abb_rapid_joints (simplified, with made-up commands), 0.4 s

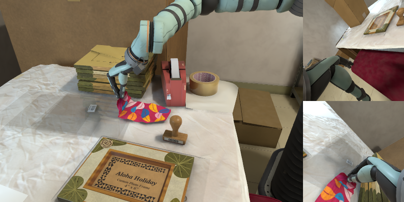R joints 64 81 -56 72 81 -92 116, 581 -589 70, -1 0 -100, 26 -96 0, 0, tips 12 35 106, 16 43 106, 4 41 106. L joints 89 22 -64 112 95 -139 148, 464 -60 126, 0 0 -100, -100 0 0, 81, tips 13 10 103, 18 -89 104, 3 -89 105. Torso joints 141. Camera 996 -151 418, -67 -52 -53, -61 80 -2
T_ROB_R: MoveAbsJ [64.3,80.7,-55.7,72.2,81.0,-91.7,116.1], v10, fine, tool0;
T_ROB_R: g_MoveTo 0.0;
T_ROB_R: Set_thumb [11.8,35.2,105.7];
T_ROB_R: Set_index [16.4,43.5,105.8];
T_ROB_R: Set_middle [3.6,41.2,106.3];
T_ROB_L: MoveAbsJ [89.1,22.4,-63.6,112.3,94.6,-139.3,147.7], v10, fine, tool0;
T_ROB_L: g_MoveTo 80.6;
T_ROB_L: Set_thumb [12.8,10.3,103.3];
T_ROB_L: Set_index [17.8,-89.0,104.3];
T_ROB_L: Set_middle [3.4,-89.5,105.3];
Set_torso [141.3];

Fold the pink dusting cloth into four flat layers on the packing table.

T_ROB_R: MoveAbsJ [63.1,74.7,-55.7,57.6,75.5,-81.0,105.6], v150, fine, tool0;
T_ROB_R: Set_thumb [13.8,51.4,99.8];
T_ROB_R: Set_index [16.3,31.5,100.9];
T_ROB_R: Set_middle [4.3,34.9,103.1];
T_ROB_L: MoveAbsJ [89.1,22.4,-63.6,112.3,94.6,-139.3,147.8], v10, fine, tool0;
